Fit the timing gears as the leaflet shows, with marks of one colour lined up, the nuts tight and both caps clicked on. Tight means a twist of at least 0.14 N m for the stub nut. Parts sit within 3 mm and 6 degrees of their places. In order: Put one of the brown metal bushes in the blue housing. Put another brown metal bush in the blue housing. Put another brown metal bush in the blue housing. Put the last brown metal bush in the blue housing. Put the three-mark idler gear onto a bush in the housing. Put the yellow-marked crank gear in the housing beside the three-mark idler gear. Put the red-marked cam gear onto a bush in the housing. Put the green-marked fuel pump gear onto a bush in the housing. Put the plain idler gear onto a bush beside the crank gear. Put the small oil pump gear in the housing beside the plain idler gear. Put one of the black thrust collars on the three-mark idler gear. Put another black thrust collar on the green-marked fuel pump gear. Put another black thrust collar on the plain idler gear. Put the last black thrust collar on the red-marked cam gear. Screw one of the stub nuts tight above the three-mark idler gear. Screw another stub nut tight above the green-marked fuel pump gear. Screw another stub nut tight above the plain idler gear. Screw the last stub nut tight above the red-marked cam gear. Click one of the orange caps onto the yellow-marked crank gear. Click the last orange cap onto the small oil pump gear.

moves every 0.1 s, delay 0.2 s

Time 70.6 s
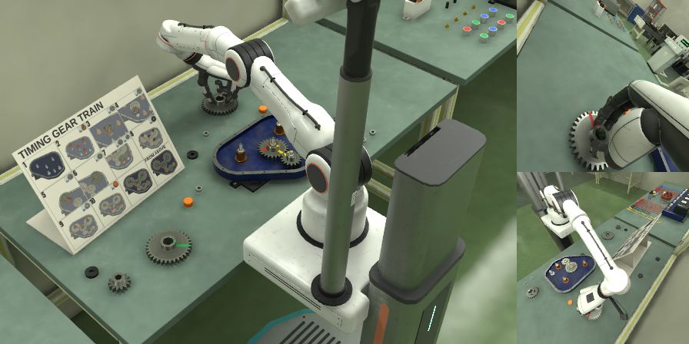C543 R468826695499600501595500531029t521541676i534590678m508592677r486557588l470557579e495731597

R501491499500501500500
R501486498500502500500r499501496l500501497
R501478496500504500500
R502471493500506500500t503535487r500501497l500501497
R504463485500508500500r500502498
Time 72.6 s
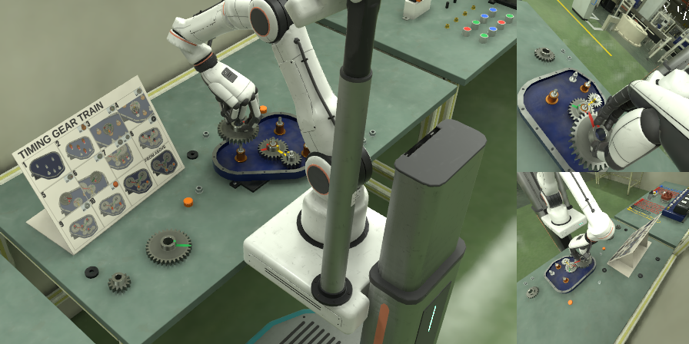C543 R485799627499600503591502459028t521541676i534590678m508592678r486560580l469559572e510681567

R503506494
R502503496499502500500
hold
hold
hold
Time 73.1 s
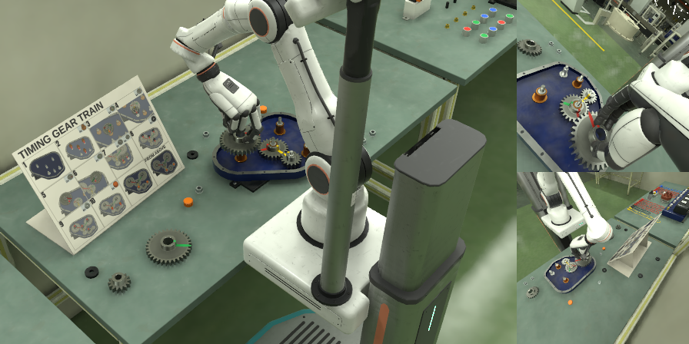C543 R486805623500600501588501452028t521541676i534590678m508592678r486560580l469559572e510681567

hold
R501500500499501499500
R501504501498501499500
R501509501498501499500
R500510500
R501508499
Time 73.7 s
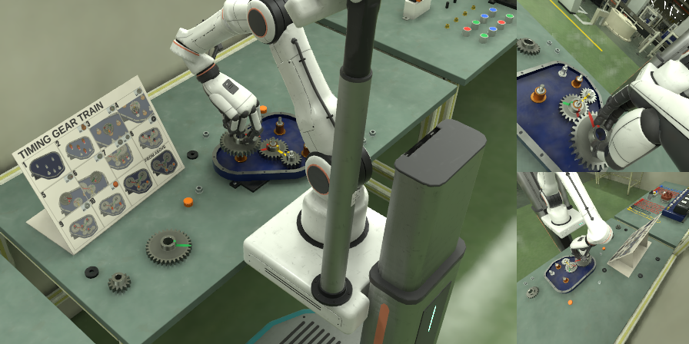C543 R486806623501600500588499452028t521541676i534590678m508592678r486560580l469559572e509683569

R501504499
R501502499
R501502500
R501504500
R501505499
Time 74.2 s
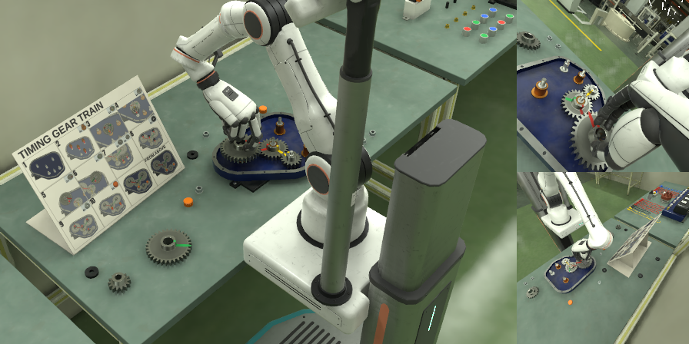C543 R486812623501600499587498451028t521541676i534590678m508592678r486560580l469559572e507686572

R501504499
R500503499
R500503499500499501500
R501504499
R501503499500499500500
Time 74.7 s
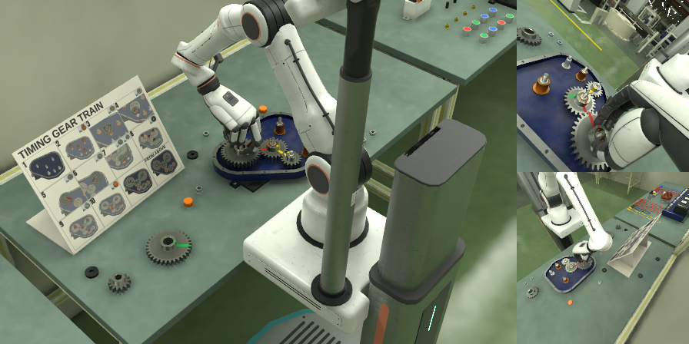C543 R486816623501600499587498451028t521541676i534590678m508592678r486560580l469559572e505687573

R501502500
hold
hold
R501500500t503526492i498485495m500486495r500501499
Rt501509498i499495499m500495499r500501500
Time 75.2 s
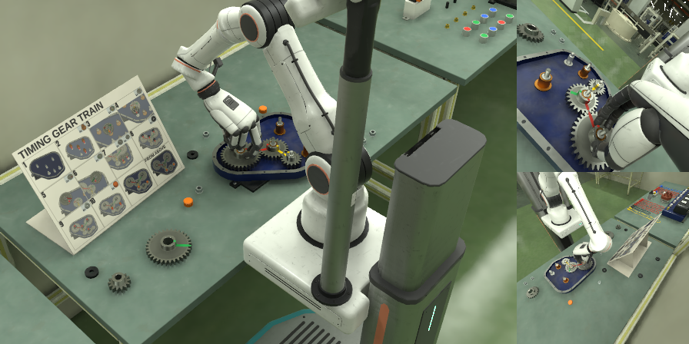C543 R486819623501600499588498452028t521541676i534590678m508592678r486560580l469559572e505689574

R501499499t500499500i500501500m500501500r500499500
R500498500t500499500i500501500r500499500
R500492500t500499500i500502500m500502500
R500485497500499500500t500498500i500502500m500502500
R493475485501492500500t500495499i499507499m500505499r500500502l500499502
R485470470501484500500t500490500i499511499m500510499r500499505
R478476457500479500500t501490501i500511500l500499506
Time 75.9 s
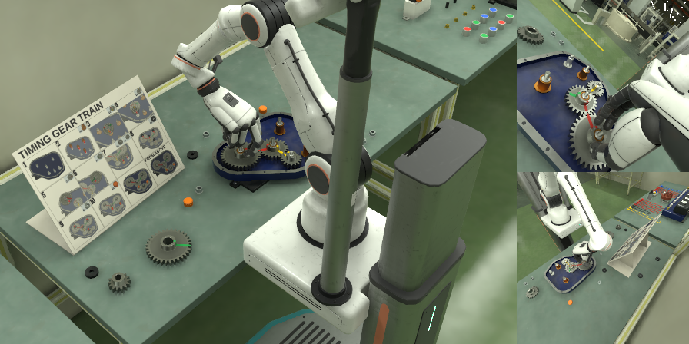C543 R486816623501600499588499453034t521539676i534593679m508595679r486560580l469559572e506687572

R473489449500478500500i500506500r500498509l502496506
R471497446500477500500l501498508
R472500446500477500500r500499506
R471502445499477500500l500501504
R471503445499477500500r500500503l501500502
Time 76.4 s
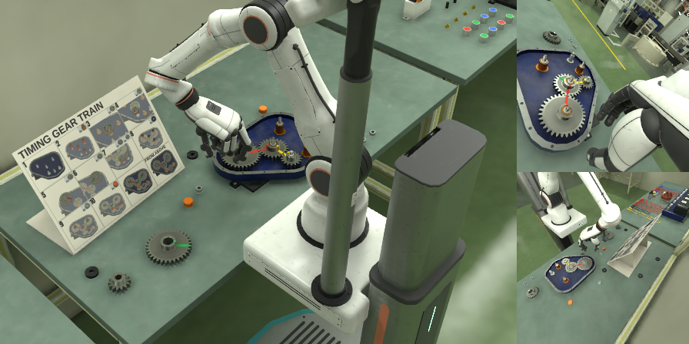C543 R473807600501600501599500489056t521527677i534605678m508605678r486557589l470555580e506677553

R472504447499477501500
R472505446498477501500
R473506447498478501500l500500501
R472509446498477501500
R473512448498477501500
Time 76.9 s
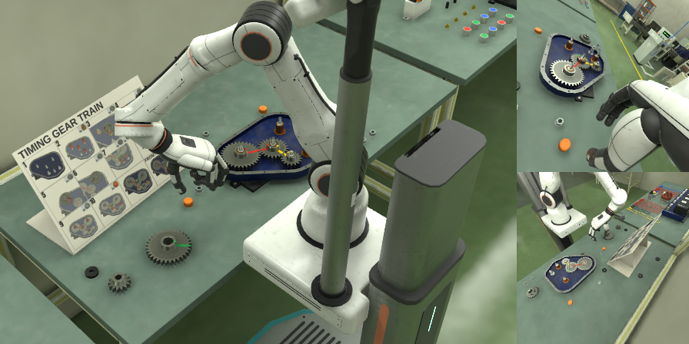C543 R459808573501600502596499529057t521527677i533605678m508605678r486557593l470556584e502675536

R474514452499478501500
R480515464499483502500
R488515477498488502500
R495512489498492501500
R498508495498496501500
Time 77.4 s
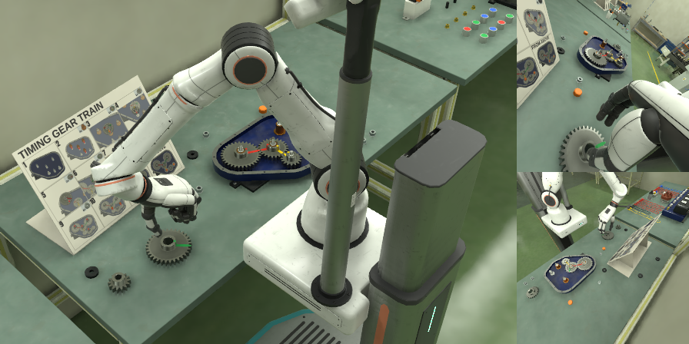C543 R443816543500600502573498568057t521527677i533605678m508605678r486557594l470556585e495679522

hold
hold
hold
R501500501500500500500
R501501501t500504499i500498500m500498500
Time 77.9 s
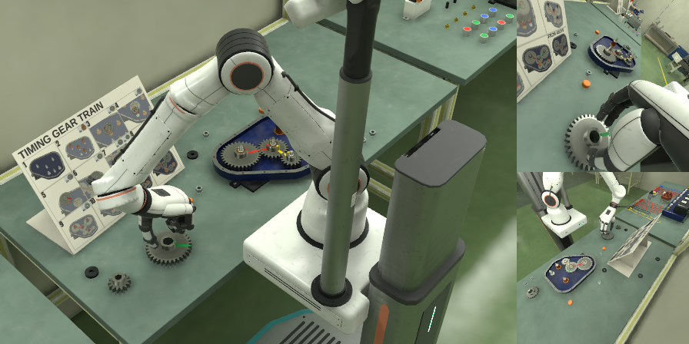C543 R441820539499600500568500573057t521527677i533605678m508605678r486557594l470556585e494680520

R501506501500499500500t500507499i500496500m500496500
R501512501i500496500m500496500
R501515500t500504500i500496500m500496500
R501513500t500503500i500496500m500496500
R501508501i500496500m501496500
